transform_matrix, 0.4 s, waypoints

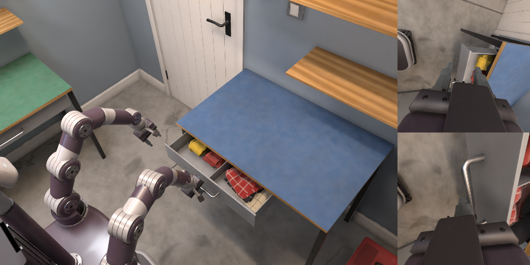R 554 -40 667, 37 0 -93, 93 0 37, 0. L 543 245 845, 31 0 -95, 95 0 31, 52. Base. Camera 68 -708 2066, 40 51 -76, 71 -70 -9
right matrix: 0.004 0.929 0.371 0.554 1.000 -0.004 -0.001 -0.040 0.001 0.371 -0.929 0.667; gripper: 0.000
left matrix: -0.001 0.951 0.309 0.543 1.000 0.003 -0.004 0.245 -0.005 0.309 -0.951 0.845; gripper: 0.052
base: 0.000 0.000 0.000

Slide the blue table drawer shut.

right matrix: 0.003 0.890 0.456 0.585 1.000 -0.005 0.002 -0.040 0.004 0.456 -0.890 0.667
left matrix: -0.001 0.951 0.309 0.544 1.000 0.002 -0.004 0.245 -0.004 0.309 -0.951 0.845
